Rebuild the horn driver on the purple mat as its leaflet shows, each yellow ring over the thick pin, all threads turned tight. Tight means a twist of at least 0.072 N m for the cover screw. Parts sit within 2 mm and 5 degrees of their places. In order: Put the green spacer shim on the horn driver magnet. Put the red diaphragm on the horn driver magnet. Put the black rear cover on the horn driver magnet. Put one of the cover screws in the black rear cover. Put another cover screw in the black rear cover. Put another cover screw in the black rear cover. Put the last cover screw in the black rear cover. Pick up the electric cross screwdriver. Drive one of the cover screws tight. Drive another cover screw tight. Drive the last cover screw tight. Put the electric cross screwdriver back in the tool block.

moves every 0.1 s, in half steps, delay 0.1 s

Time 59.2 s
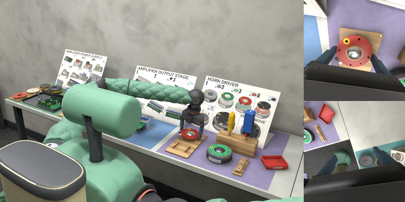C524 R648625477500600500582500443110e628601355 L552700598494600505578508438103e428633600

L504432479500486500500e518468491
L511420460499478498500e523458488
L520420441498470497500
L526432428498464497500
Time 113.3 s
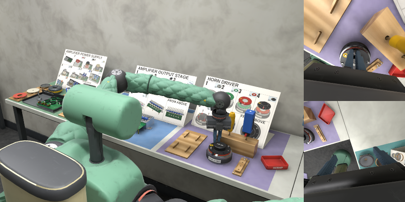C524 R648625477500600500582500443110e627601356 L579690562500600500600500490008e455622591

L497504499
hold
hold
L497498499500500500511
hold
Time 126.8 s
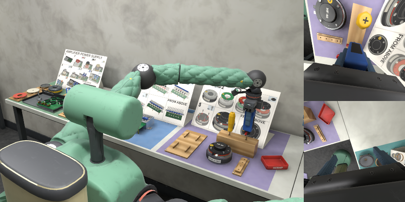C524 R648625477500600500582500443110e627601356 L615663564500600501555499583042e487607568

L496410493
L496424486
L482434474498500501500
L459434460
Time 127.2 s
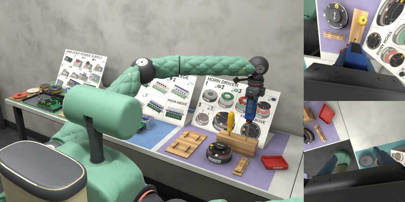C524 R648625477500600500582500443110e627601356 L615647562500600502555499583042e487600564

L429446457
L407468463497500499500
L404502477e432494539
L421536490e449510536
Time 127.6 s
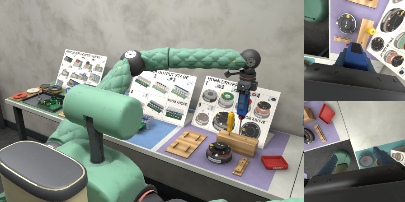C524 R648625477500600500582500443110e627601356 L600639554501600501555499583042e475592568

L449552494e475522527
L476548496e499528517
L492528498e511522507
Le514516501
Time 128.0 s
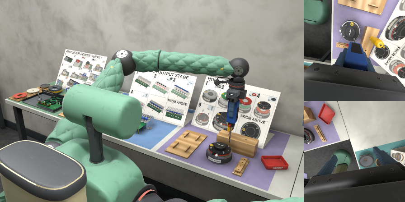C524 R648625477500600500582500443110e627601356 L592649554500600500555500583042e466594575

L494498499
hold
hold
L497498499
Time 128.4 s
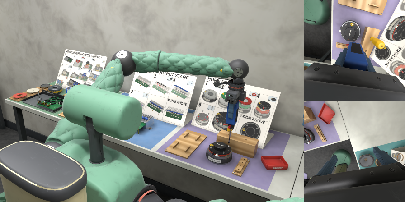C524 R648625477500600500582500443110e627601356 L591650554500600500555500584042e465594575

L498504501
L497510499
L497510499
L497508499
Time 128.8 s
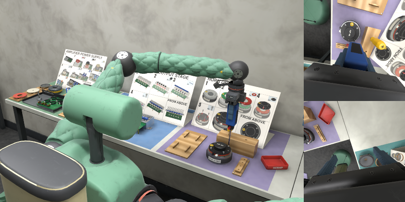C524 R648625477500600500582500443110e627601356 L591652554500600500555500583042e466595575

L497508499
L497510499
L497512499
L498516501
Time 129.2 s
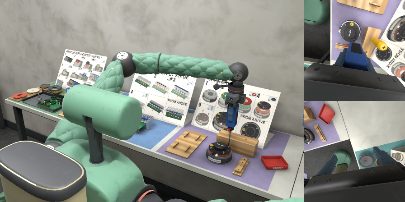C524 R648625477500600500582500443110e627601356 L591653553500600500555499583042e466596576

L498518501
hold
hold
L498518501
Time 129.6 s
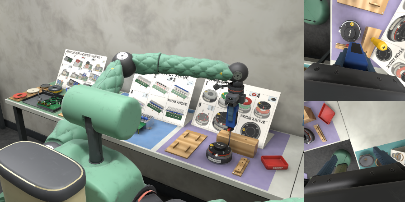C524 R648625477500600500582500443110e627601356 L591654554500600500555500584042e466597576

hold
hold
hold
hold
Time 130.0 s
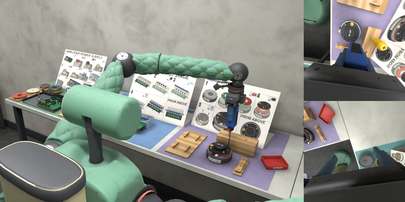C524 R648625477500600500582500443110e627601356 L591654554500600500555500584042e466597576

hold
L497518499
hold
hold
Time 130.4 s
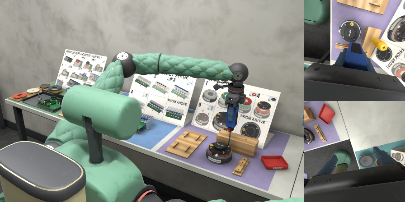C524 R648625477500600500582500443110e627601356 L591654554500600500555500584042e466597576

hold
hold
hold
hold
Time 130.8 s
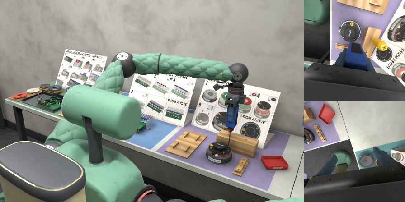C524 R648625477500600500582500443110e627601356 L591654554500600500555500584042e466597576

L497518499
hold
hold
hold
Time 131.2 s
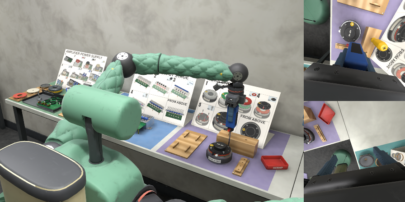C524 R648625477500600500582500443110e627601356 L591654554500600500554500584042e466597576

L497518499500506500500
hold
hold
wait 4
L497510499500500500500
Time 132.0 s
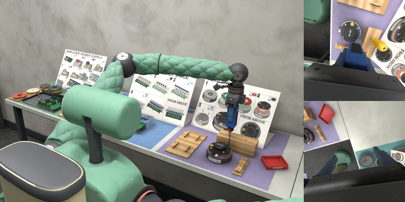C524 R648625477500600500582500443110e627601356 L591654554500600500554500584042e466597576

L497500499500496500500
L497482499
L493462497
L478438495
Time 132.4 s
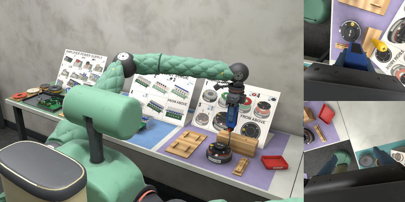C524 R648625477500600500582500443110e627601356 L592653554499600499552501585042e466597576

L459434490502502499500
L435454486
L415478484500504500500e443488518
L416508486e442500524
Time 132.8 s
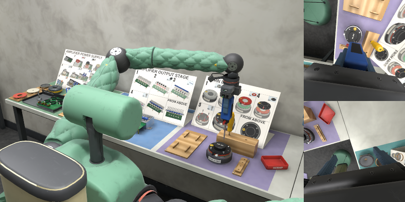C524 R648625477500600500582500443110e627601356 L580643551500600500554500584042e455590578

L429526487500504500500e455512523
L457538491e483522518
L478536495e500522512
L493520497498500501500e509516506
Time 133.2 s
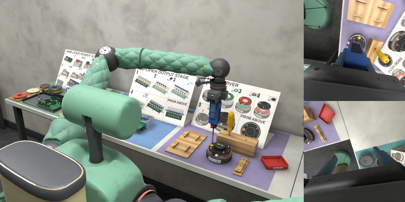C524 R648625477500600500582500443110e627601356 L570649550500600501555499583042e447591581

hold
hold
hold
L496500500
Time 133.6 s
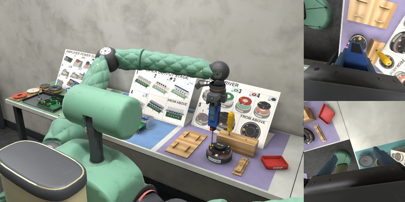C524 R648625477500600500582500443110e627601356 L570651550500600500555500583042e447592582

L496506500
L497510499
L497510499
L496510498
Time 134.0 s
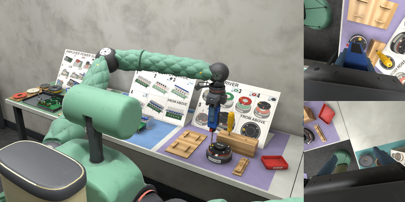C524 R648625477500600500582500443110e627601356 L570653550500600500555500583042e447593582

L496510498
L497514499
L497516499
L497518499
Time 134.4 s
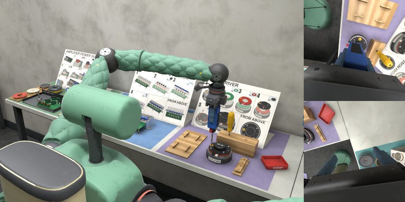C524 R648625477500600500582500443110e627601356 L570653550501600500555499583042e447593582

hold
L497518499
hold
hold
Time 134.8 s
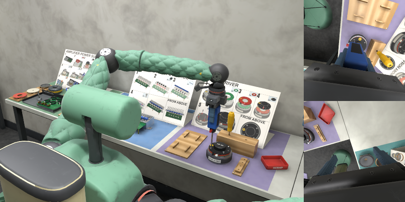C524 R648625477500600500582500443110e628601356 L570653550500600500555500583042e447594582

hold
L497518499
hold
hold
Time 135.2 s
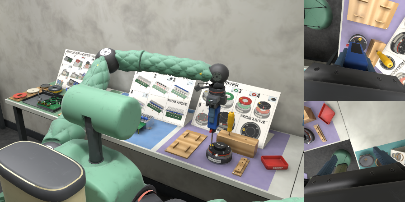C524 R648625477500600500582500443110e628601356 L570654550500600500555500583042e447594582

hold
hold
L496518500
hold
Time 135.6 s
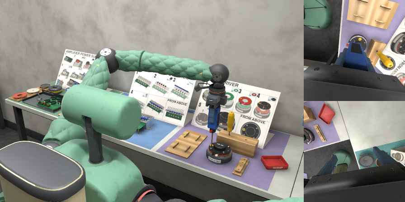C524 R648625477500600500582500443110e628601356 L570654550500600500555500583042e447594582

hold
hold
hold
hold
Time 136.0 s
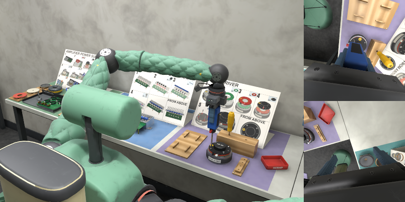C524 R648625477500600500582500443110e628601356 L570654550500600500555500583042e447594582

L496518498
hold
hold
hold
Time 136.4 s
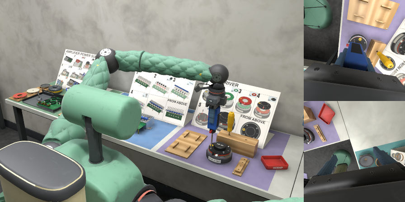C524 R648625477500600500582500443110e628601356 L570654550500600500555500584042e447594582

L497516499
L497518499
hold
hold
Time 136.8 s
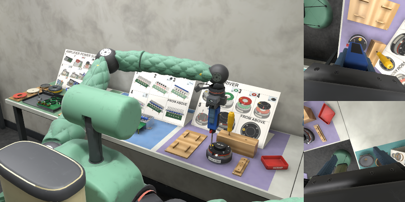C524 R648625477500600500582500443110e628601356 L570654550500600500553500585042e447594582

hold
L496510498500500500500
L496498498500496500500
L497482499
L500464496
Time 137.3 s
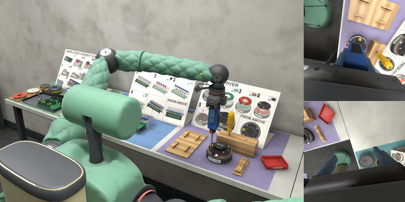C524 R648625477500600500582500443110e627601356 L570654550500600500552500585042e447594582

L512448485
L528452473502504499500
L548476464
L558500460500504500500e576506475
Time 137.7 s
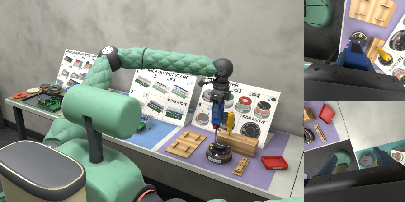C524 R648625476500600500582500443110e627601356 L576646545500600500554500584042e453591578

L543518471500504500500e562512483
L521524485e538518493
L503516493e522518501
L496504498e516512500
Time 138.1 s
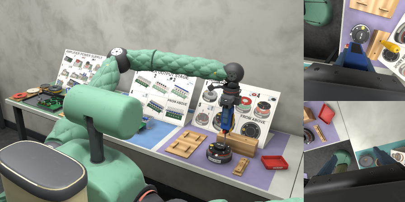C524 R648625477500600500582500443110e627601356 L582651541500600500555500583042e460592576

hold
hold
hold
hold
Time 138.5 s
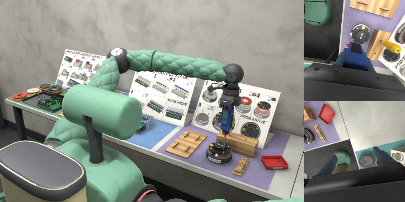C524 R648625477500600500582500443110e627601356 L582651541500600500555500583042e460592576

L497498499
L496504498
L498508497
L499510498
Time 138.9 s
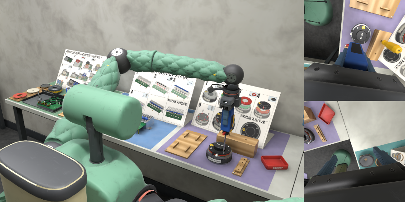C524 R648625477500600500582500443110e627601356 L582652541500600500555500583042e460592576

L497510499
L497510499
L497512499
L497514499
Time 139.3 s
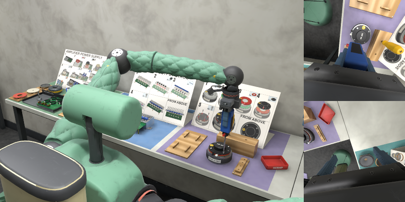C524 R648625477500600500582500443110e627601356 L582653540500600501555499584042e461593577

L497516499498502501500
L497518499
hold
hold
